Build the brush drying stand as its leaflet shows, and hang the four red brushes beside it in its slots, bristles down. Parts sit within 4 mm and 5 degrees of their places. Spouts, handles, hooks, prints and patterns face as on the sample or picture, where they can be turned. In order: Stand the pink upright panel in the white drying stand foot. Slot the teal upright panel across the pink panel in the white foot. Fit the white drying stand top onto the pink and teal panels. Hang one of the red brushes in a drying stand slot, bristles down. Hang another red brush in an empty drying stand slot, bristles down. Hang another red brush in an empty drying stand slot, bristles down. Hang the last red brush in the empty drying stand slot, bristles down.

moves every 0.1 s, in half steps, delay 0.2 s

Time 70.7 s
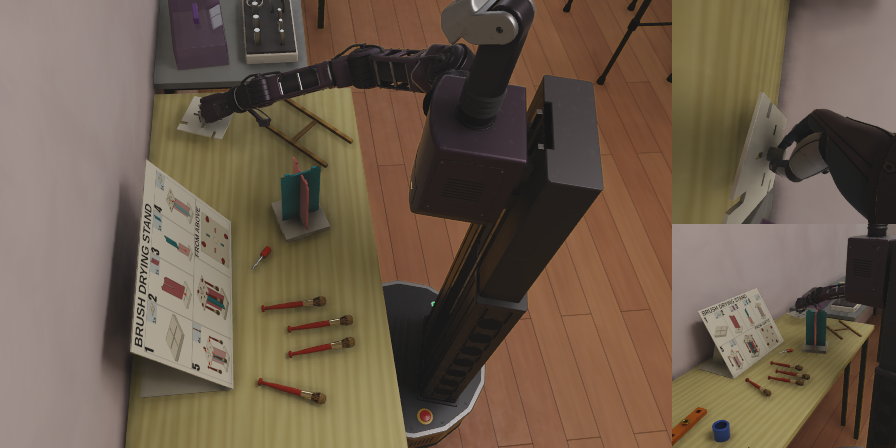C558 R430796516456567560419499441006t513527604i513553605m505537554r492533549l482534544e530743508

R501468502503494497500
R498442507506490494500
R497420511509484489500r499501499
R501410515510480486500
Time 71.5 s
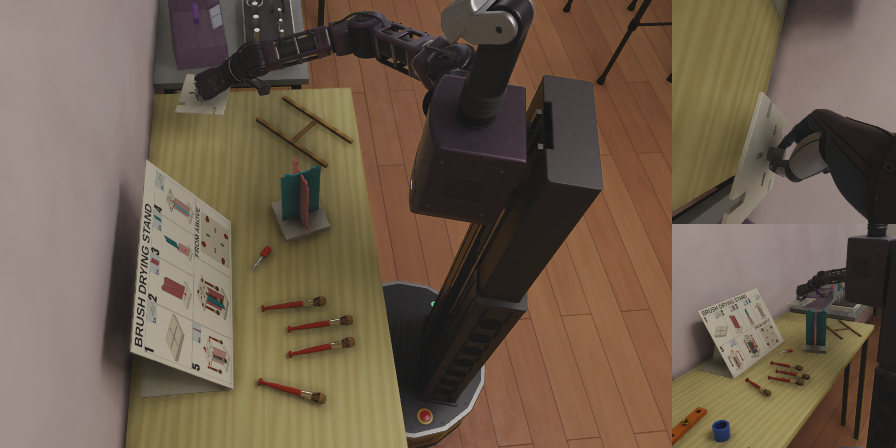C558 R430774520453567557432514428006t513527604i513553605m505538552r491535547l482535543e529722520

R531432523498470488500
R538440525495468491500
R542450526491470497500
R539460523488476502500
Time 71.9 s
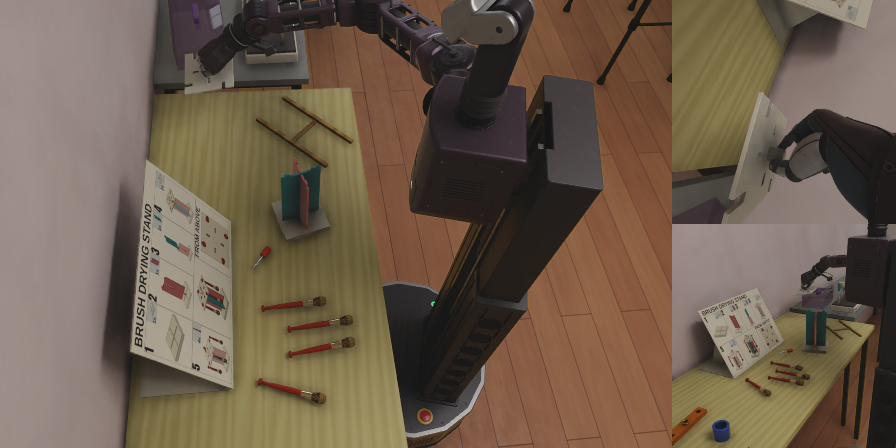C558 R435760524450571549449521417006t513527604i513553605m505538552r491535547l482535543e532714524

R525476513493486504500
R509490503
hold
hold
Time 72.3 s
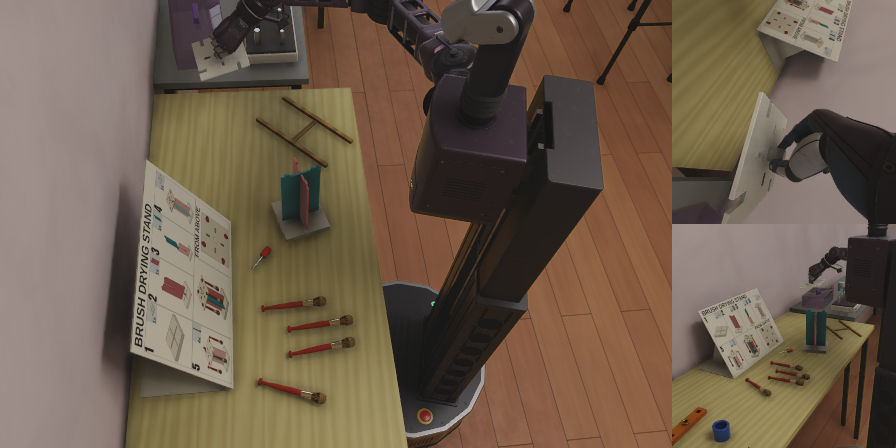C558 R442752529442573535464516408006t513527604i513553605m505538552r491535547l482535543e539712527

hold
B499501500
B497504500
B491511500
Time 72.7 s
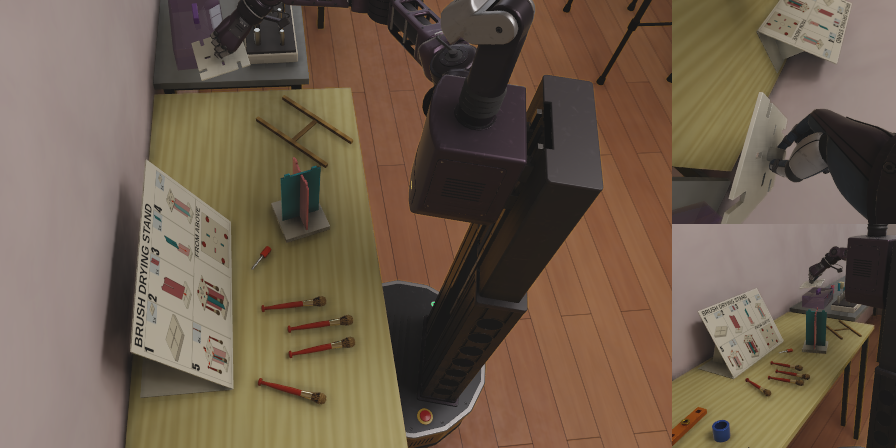C558 R442752528442573535464516408006t513527604i513553605m505538552r491535547l482535543e539712527

R504496492500500500500 B485520500
R506494492 B478528500
B473535500
B468541500
